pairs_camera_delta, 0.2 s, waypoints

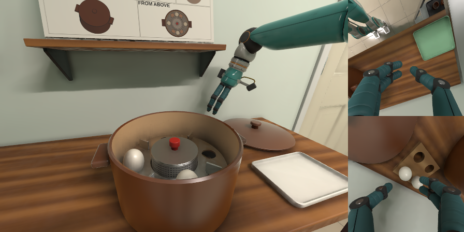R 158 -34 525, -34 83 44, -52 22 -83, 56, tips 0 -37 145, 12 36 147, -12 36 147. L -381 25 119, 1 93 38, -97 -8 22, 16, tips 0 17 146, 12 -16 147, -12 -16 146. Base. Head -14 22. Camera 275, 0 -93 -37

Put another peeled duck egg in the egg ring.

R: position x=-6 y=+11 z=+7 rotation rx=+0.4 ry=+0.2 rz=-0.1 grip=+1 thumb thumb_x=+0 thumb_y=+0 thumb_z=+0 index index_x=+0 index_y=+0 index_z=+0 middle middle_x=+0 middle_y=+0 middle_z=+0 | L: position x=+1 y=-1 z=+0 rotation rx=+0.3 ry=+0.2 rz=+0.5 thumb thumb_x=+0 thumb_y=+0 thumb_z=+0 index index_x=+0 index_y=+1 index_z=-1 middle middle_x=+0 middle_y=+0 middle_z=+0 | base forward=+0 left=+0 turn_left=+0.0 | head pan=+0.1 tilt=+0.0
